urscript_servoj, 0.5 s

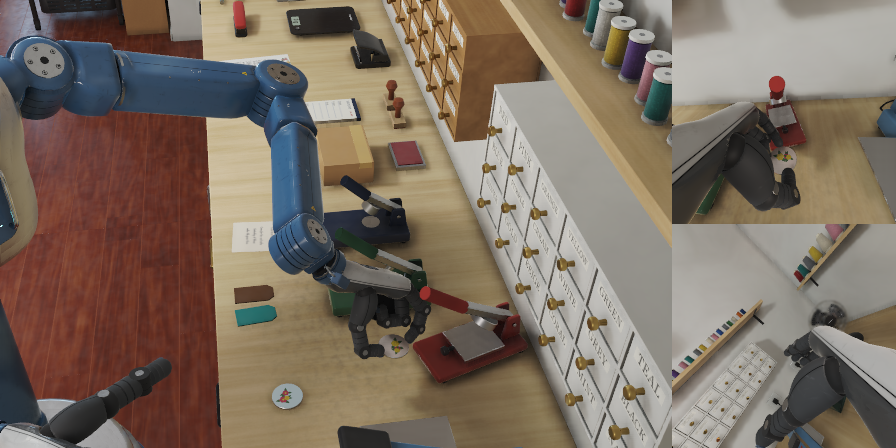R joints 35 26 -13 118 43 -52 88, 796 -103 453, 34 94 -7, 94 -34 5, 136, tips 21 -15 175, 30 148 177, 6 149 178, -18 150 173, -40 147 146. L joints 52 61 -66 114 26 -86 129, 751 411 65, 39 -17 -90, -37 -93 1, 28, tips 23 -33 156, 23 -100 158, 9 -63 92, -14 -60 81, -31 -59 74. Torso joints 411. Camera 1249 -448 1186, -45 62 -64, 80 60 1
servoj([0.6078, 0.4543, -0.2306, 2.0676, 0.7523, -0.8989, 1.5430]) # right
rq_move(0) # right
set_thumb([0.021, -0.015, 0.175]) # right
set_index([0.030, 0.148, 0.177]) # right
set_middle([0.006, 0.149, 0.178]) # right
set_ring([-0.018, 0.150, 0.173]) # right
set_little([-0.040, 0.147, 0.146]) # right
servoj([0.8992, 1.0676, -1.1474, 1.9873, 0.4604, -1.5086, 2.2443]) # left
rq_move(203) # left
set_thumb([0.023, -0.033, 0.156]) # left
set_index([0.023, -0.100, 0.158]) # left
set_middle([0.009, -0.063, 0.092]) # left
set_ring([-0.014, -0.060, 0.081]) # left
set_little([-0.031, -0.059, 0.074]) # left
set_torso([0.411])

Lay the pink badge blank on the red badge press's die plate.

servoj([0.6075, 0.4549, -0.2300, 2.0680, 0.7533, -0.8987, 1.5429]) # right
servoj([0.8900, 1.0803, -1.0925, 1.8524, 0.4834, -1.5739, 2.3141]) # left
rq_move(210) # left
set_thumb([0.023, -0.035, 0.156]) # left
set_index([0.023, -0.098, 0.158]) # left
set_middle([0.009, -0.063, 0.091]) # left
set_ring([-0.014, -0.061, 0.081]) # left
set_little([-0.030, -0.059, 0.074]) # left
